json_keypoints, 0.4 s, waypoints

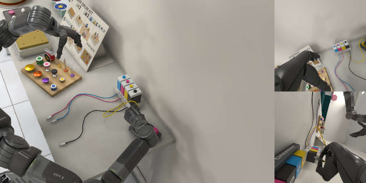R 611 -382 113, 85 29 -43, -28 96 10, 0, tips 17 36 106, 19 56 108, 6 46 62, -10 43 56, -22 42 51. L 500 -69 362, 0 0 -100, -100 0 0, 96, tips 15 12 123, 21 -106 124, 4 -106 125, -13 -107 122, -28 -104 102. Base. Camera -129 -888 1160, 57 40 -71, 64 -77 8
{"right": {"points": [508.5, -417.0, 165.1, 613.4, -391.2, 112.0, 607.9, -372.1, 114.0], "thumb": [17.2, 35.7, 105.7], "index": [18.7, 55.6, 107.7], "middle": [6.4, 45.6, 62.1], "ring": [-10.0, 43.1, 55.8], "little": [-22.0, 41.9, 50.5]}, "left": {"points": [500.1, -69.0, 482.4, 442.0, -68.8, 362.4, 558.0, -68.9, 362.4], "thumb": [15.0, 12.0, 123.1], "index": [21.1, -105.7, 124.2], "middle": [4.0, -106.2, 125.3], "ring": [-12.5, -106.9, 121.5], "little": [-28.1, -104.4, 102.2]}, "base": [0.0, 0.0, 0.000]}

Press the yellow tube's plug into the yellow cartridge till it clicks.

{"right": {"points": [518.4, -431.6, 136.5, 628.0, -404.2, 94.6, 621.8, -384.7, 96.3], "thumb": [20.2, 46.7, 100.7], "index": [20.7, 45.5, 101.4], "middle": [6.5, 45.7, 62.1], "ring": [-10.1, 43.3, 55.8], "little": [-21.6, 41.9, 50.4]}, "left": {"points": [500.1, -69.0, 482.3, 441.9, -68.9, 362.3, 557.9, -68.8, 362.2]}, "base": [-0.1, 0.2, 0.000]}
